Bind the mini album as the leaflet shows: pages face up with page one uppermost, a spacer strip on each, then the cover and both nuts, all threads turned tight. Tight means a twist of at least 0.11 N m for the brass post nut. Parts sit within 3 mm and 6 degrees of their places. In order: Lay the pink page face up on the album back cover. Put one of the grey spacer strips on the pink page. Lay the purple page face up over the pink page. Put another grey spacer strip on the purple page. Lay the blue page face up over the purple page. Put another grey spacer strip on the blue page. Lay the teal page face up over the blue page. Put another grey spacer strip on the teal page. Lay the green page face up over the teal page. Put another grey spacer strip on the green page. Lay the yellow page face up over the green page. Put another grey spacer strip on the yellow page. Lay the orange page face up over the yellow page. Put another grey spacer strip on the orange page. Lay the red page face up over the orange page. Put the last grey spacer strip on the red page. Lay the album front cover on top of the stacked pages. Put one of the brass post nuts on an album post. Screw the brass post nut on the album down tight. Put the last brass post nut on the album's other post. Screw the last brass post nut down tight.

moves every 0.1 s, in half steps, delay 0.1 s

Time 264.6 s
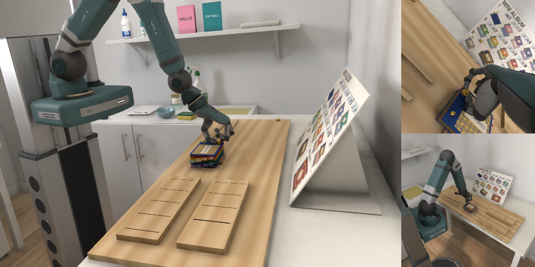C519 R503592491495600501598505479001t510535607i527558609m506545569e443457500

Rt509509494i495492494
Rt508510494i495491494
Rt507510494
Ri499490495
Rt503499499i499500500
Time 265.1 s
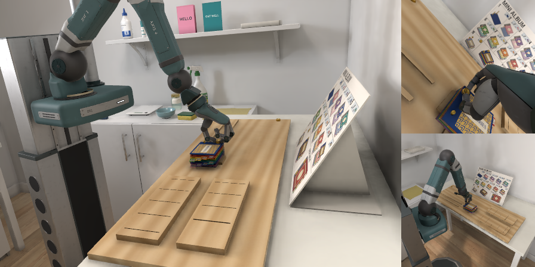C519 R503592491495600501598505479004t519533607i518560608m506545569e443457500

Rt502498499i500504500
Rt501497500i499505500
Rt498498500i501504500
Rt492500500i506501500
Rt488502500i511497500
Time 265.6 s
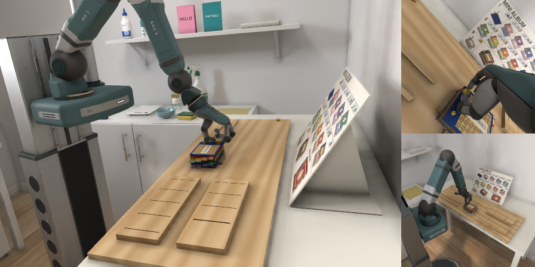C519 R503592491495600501598505479010t519530606i518565609m506545569e443457500

Rt488503500i510496500
Rt494504499i505495499
Rt501507499i498492498
Rt506510497i494489496
Rt507510497i494490496
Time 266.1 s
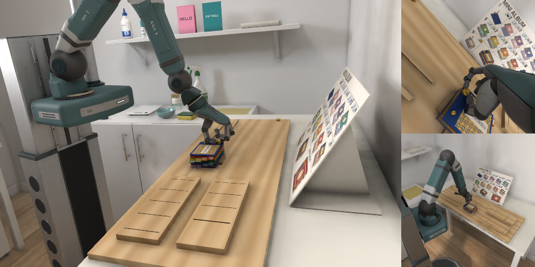C519 R503592491495600501598505479000t508536606i528557608m506545569e443457500

Rt508507498i495492496
Rt508507497i495492495
Rt509507496
Ri495491494
Rt508509495
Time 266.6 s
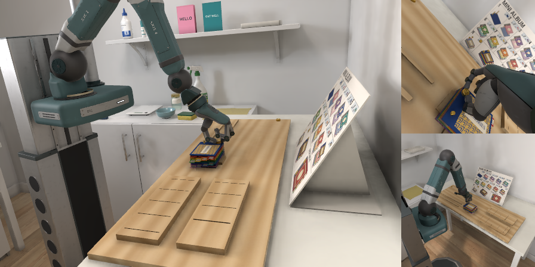C519 R503592491495600501598505479002t512534607i525559609m506545569e443457500

Rt508510494i496491494
Rt508510494
hold
Rt506511494
Rt503499499i499502499
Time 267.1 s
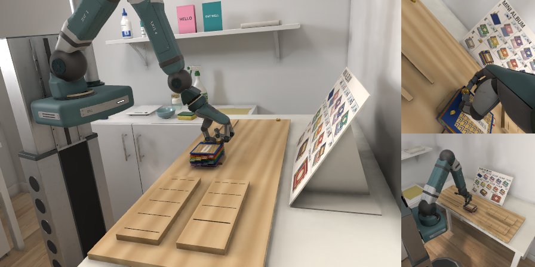C519 R503592491495600501598505479004t519533607i519560609m506545569e443457500

Rt502497499i498505500
Rt500497500i499505500
Rt495499500i504503500
Rt490501500i509499500
Rt487502500i511496500
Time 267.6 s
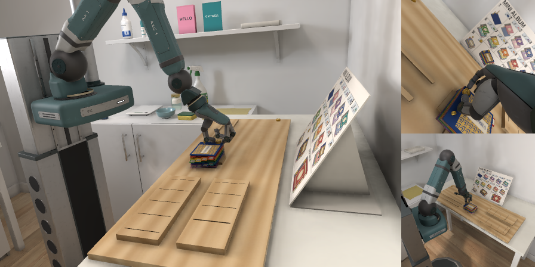C519 R503592491495600501598505479010t517530606i521565608m506545569e443457500

Rt491503500i507495500
Rt498506499i501493498
Rt504510498i495490497
Rt507511497i493489496
Rt508507498i495492496
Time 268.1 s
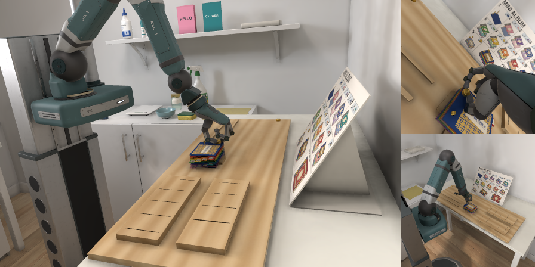C519 R503592491495600501598505479000t508536606i528557608m506545569e443457500

Rt508507497i495492495
R500504500t508507496
Rt508508495i495492494
Rt508509495i495491494
Rt509509494
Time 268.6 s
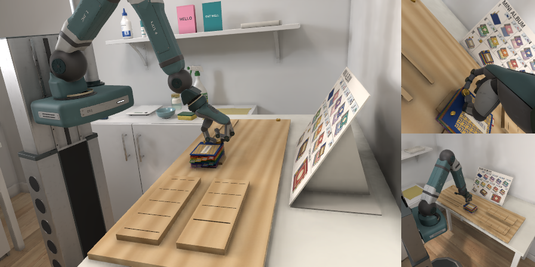C519 R503592491495600501598505479003t512534607i525559609m506545569e443457500

Rt509510494i497491494
Ri498490494
Rt506511494i499490495
Rt502499499i498501500
Rt502498499i499504500
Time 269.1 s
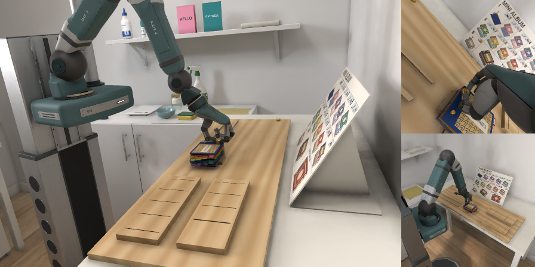C519 R503592491495600501598505479004t520533607i519560608m506545569e443457500

Rt501497500i499505500
Rt497498500i502503500
R499500498t491500500i507500500
Rt488502500i511497500
Rt489503500i509496500
